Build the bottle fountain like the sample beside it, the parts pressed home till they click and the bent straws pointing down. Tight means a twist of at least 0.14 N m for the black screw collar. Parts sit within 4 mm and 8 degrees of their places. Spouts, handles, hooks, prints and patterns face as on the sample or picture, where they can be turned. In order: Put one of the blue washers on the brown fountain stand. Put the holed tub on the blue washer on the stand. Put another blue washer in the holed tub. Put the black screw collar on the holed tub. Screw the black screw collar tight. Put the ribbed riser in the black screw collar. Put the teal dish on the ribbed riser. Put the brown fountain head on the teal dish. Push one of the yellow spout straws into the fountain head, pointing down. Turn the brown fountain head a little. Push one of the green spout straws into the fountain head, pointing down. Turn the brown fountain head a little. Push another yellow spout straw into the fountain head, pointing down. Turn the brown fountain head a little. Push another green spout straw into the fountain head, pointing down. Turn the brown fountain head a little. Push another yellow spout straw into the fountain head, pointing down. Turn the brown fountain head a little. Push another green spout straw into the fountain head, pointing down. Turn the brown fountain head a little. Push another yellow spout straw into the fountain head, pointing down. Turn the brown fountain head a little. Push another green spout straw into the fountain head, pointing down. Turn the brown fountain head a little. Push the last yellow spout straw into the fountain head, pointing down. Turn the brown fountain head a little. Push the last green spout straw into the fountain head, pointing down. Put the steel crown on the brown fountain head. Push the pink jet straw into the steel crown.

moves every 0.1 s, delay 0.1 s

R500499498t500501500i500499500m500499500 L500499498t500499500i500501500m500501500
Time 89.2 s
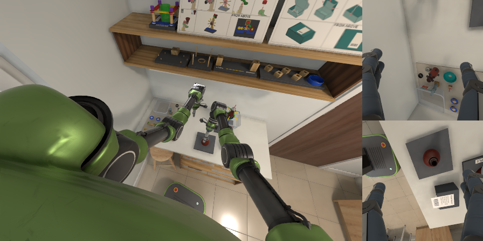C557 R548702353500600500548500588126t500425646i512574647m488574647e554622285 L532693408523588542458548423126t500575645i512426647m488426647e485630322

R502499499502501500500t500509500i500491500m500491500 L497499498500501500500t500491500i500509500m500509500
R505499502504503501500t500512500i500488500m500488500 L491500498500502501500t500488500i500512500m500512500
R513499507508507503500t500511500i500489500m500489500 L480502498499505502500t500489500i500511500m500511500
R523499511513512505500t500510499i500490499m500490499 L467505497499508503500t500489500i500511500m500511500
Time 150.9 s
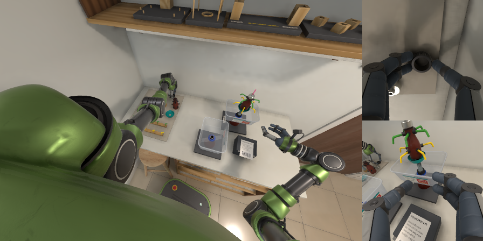C557 R614639328481534592598512516032t500475645i512524647m488524647e576650231 L480692443500600500539500592031t500524646i512476647m488476647e463614343

Lt500492497i500506498m500505498
Lt500485494i500511496m500511496
Lt500480492i500516495m500515495
Lt500482493i500515495
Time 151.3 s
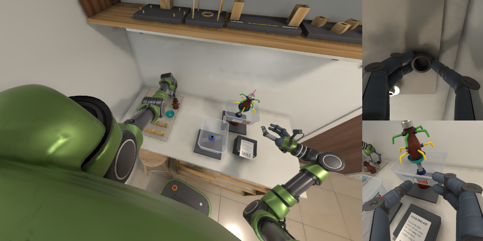C557 R614639328481534592598512516032t500475645i512524647m488524647e576650231 L480692443500600500539500592027t500522645i512478647m488477646e463614343

Lm500515495
Li500516495
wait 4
L501498497
hold
hold
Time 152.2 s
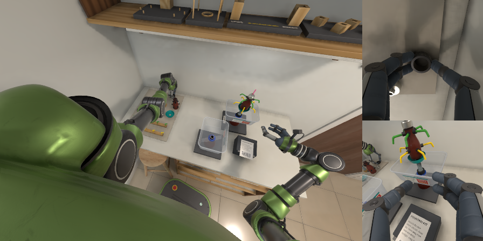C557 R614639328481534592598512516032t500475645i512524647m488524647e576650231 L480691443500600500539500592026t500521644i512478647m488477646e463615343

hold
hold
L500496498
L500492498
L503484496500501500500
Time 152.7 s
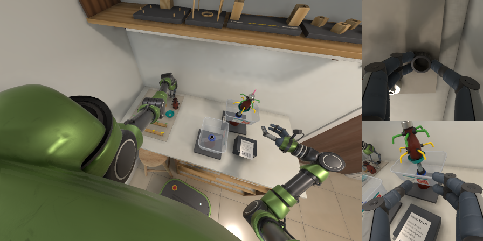C557 R614639328481534592598512516032t500475645i512524647m488524647e576650231 L480691443500600500539500592026t500521644i512478647m488477646e463615343

L507477493500503500500
L517472487501506501500
L527470481503509501500
L540473473504512502500
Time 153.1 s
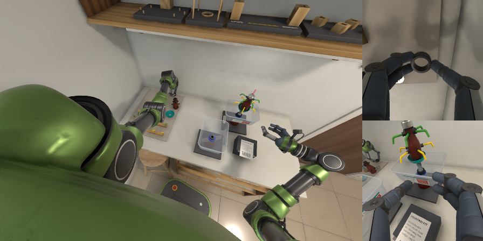C557 R614639328481534592598512516032t500475645i512524647m488524647e576650231 L484684441500600501543499590026t500521644i512478647m488477646e464619339

L548477467505514501500
L552482461506514500500
L550487455507513499500
L544492448508512498500
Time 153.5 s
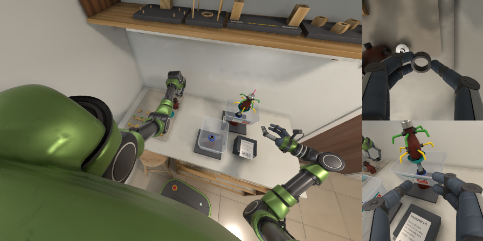C557 R614639328481534592598512516032t500475645i512524647m488524647e576650231 L499677431499600507556494583026t500521644i512478647m488477646e469629330

L537497443508511497500
L527502437507510496500
L519506434506509496500
L512509431505508496500
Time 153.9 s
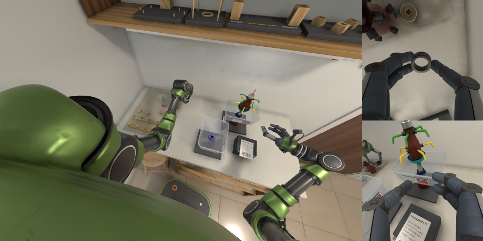C557 R614639328481534592598512516032t500475645i512524647m488524647e576650231 L510676413503599516565485574026t500521644i512478647m488477646e470641313

L508510431504508496500
L506510435503507496500
L505508442503506497500
L504506456503505498500
